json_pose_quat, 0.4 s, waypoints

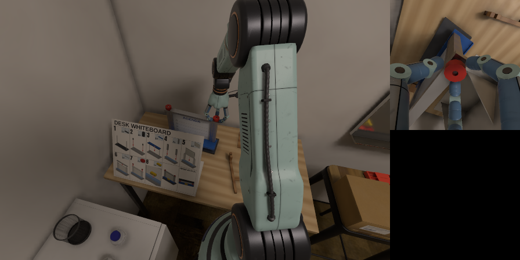R 401 -305 230, 0 1 -100, -57 82 1, 36, tips 0 -26 146, 23 13 146, -23 13 147. Base. Camera 28 158 805, 50 -44 -75, -66 -75 0
{"arm": {"position": [0.401, -0.305, 0.230], "rotation": [0.001, -0.301, 0.954, 0.003], "gripper": 0.036, "thumb": [0.000, -0.026, 0.146], "index": [0.023, 0.013, 0.146], "middle": [-0.023, 0.013, 0.147]}, "base": [0.000, 0.000, 0.000]}

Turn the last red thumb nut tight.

{"arm": {"rotation": [0.001, -0.297, 0.955, 0.003], "gripper": 0.026, "thumb": [0.000, -0.022, 0.146], "index": [0.019, 0.011, 0.146], "middle": [-0.017, 0.010, 0.146]}}
